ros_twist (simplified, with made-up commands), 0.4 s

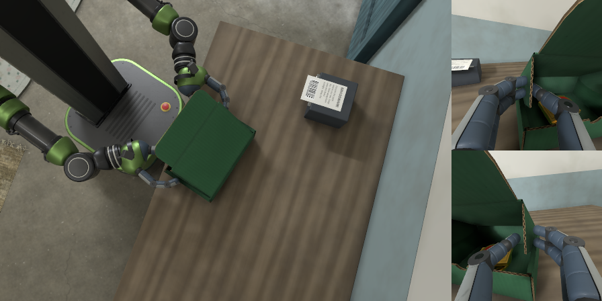R 520 -110 104, 97 23 -8, 23 -97 0, 20, tips 0 -19 146, 12 19 147, -12 18 146. L 520 98 107, 98 -18 -8, -19 -98 -1, 0, tips 0 9 144, 12 -6 145, -12 -7 146. Base. Camera 695 -127 929, -12 16 -98, 82 57 -1

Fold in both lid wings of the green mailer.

right_twist: {linear: {x: -0.095, y: -0.017, z: 0.012}, angular: {x: -0.01, y: 0.05, z: -0.02}}
right_gripper: {position: 0.021}
right_thumb: {thumb_x: 0.000, thumb_y: 0.000, thumb_z: 0.000}
right_index: {index_x: 0.000, index_y: 0.000, index_z: 0.000}
right_middle: {middle_x: 0.000, middle_y: 0.000, middle_z: 0.000}
left_twist: {linear: {x: 0.000, y: 0.000, z: 0.000}, angular: {x: 0.00, y: 0.00, z: 0.00}}
left_gripper: {position: 0.000}
left_thumb: {thumb_x: 0.000, thumb_y: 0.000, thumb_z: 0.000}
left_index: {index_x: 0.000, index_y: 0.000, index_z: 0.000}
left_middle: {middle_x: 0.000, middle_y: 0.000, middle_z: 0.000}
cmd_vel: {linear: {x: 0.000, y: 0.000}, angular: {z: 0.000}}
